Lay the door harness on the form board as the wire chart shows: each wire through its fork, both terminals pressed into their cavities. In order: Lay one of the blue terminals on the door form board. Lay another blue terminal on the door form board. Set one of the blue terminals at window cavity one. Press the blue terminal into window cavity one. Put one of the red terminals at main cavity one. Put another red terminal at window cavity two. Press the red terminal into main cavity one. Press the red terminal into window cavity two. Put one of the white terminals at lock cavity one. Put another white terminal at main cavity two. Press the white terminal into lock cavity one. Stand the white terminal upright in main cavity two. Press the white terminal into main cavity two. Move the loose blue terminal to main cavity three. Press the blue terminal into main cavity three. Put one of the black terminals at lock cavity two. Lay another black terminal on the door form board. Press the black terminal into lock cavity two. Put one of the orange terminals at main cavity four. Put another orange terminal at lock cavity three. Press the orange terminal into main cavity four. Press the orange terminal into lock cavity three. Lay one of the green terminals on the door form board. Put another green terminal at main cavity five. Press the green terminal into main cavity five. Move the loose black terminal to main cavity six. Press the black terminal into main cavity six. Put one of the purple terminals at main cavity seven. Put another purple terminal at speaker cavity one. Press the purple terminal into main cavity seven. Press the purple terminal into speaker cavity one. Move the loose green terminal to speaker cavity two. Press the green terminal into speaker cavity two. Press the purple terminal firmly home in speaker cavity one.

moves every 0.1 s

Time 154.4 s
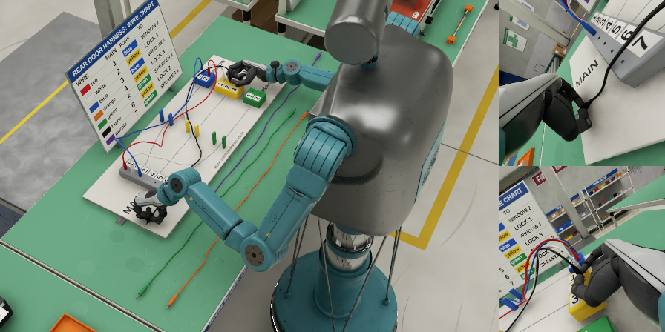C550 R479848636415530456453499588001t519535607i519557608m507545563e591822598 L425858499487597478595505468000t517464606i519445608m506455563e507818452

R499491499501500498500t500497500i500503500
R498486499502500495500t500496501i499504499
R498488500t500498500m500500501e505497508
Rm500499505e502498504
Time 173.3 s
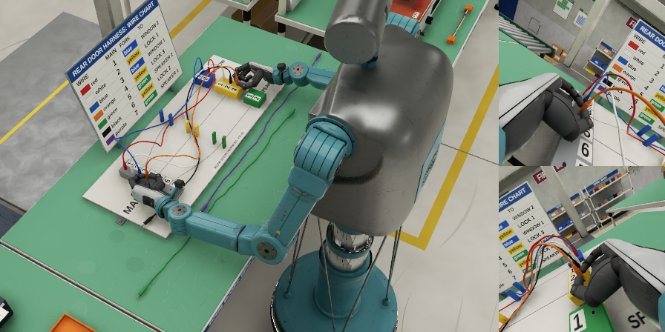C550 R484847633416532456453499588003t519533607i519557608m506545562e599822599 L422847534493528596600501506002t519466606i519442608m506455563e512821458

R499487499501500497500t500496501i500503500 L500487502492500499500t501504500i500497500
R500493500t500498500 Lt500502500i499497500m500500502
Rt500501500i500503500m500499504 Lt499500500m500501505
Rt499502499m500499506 Lt498499500m500500506
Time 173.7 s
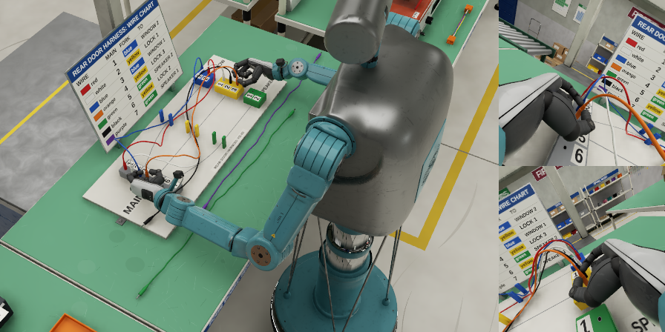C550 R484844633417535456453499588007t519531607i519560608m506545563e599822598 L422844535494534594600501506006t519468607i518439608m506456565e510820454

Ri499502500m500500506 Lm500500506
Rt499503500i499497500m500499509 Lt499497500i500503500m500500507
Rt500505500i500495500 L499499499t499495500i500505500
R500500501i501495500 Li501505500
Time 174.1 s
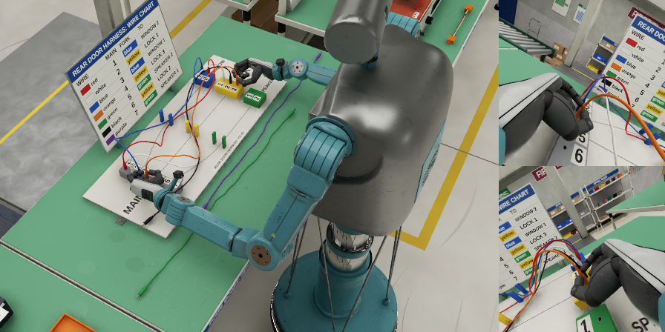C550 R484844633417535456453499588002t518534606i518559608m507543573e599822598 L422844534494534594600501506002t518465607i518441608m506456573e510820454

Rt500503500i501494500 Li501505500
Rt500497500i501495500 Lt500503499i500501499
R500502500t500500498i500497498 L500502500t501496496i501506496m500500499
R500504499t501508495i501493494m500500497 L501504500t502489492i502511492m500500497
